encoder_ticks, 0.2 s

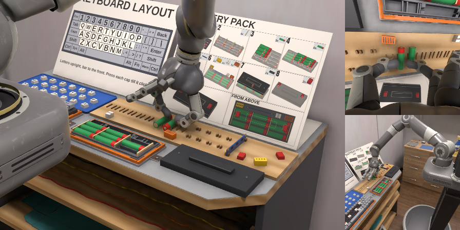R joints 25 63 37 90 -43 45 -80, 660 68 33, 0 23 -97, 3 97 23, 14, tips 0 -20 158, 30 123 159, 0 18 160, -30 124 157. Torso joints 829. Base. Camera -289 -550 589, 76 49 -43, 55 -83 2
2332,2762,2464,3067,1559,2560,1135,14,0,-20,158,30,123,159,0,18,160,-30,124,157,829,0,0,2048

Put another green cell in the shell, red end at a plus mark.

2329,2772,2458,3064,1558,2548,1142,14,0,-20,158,30,125,156,0,17,160,-30,124,157,829,0,0,2048
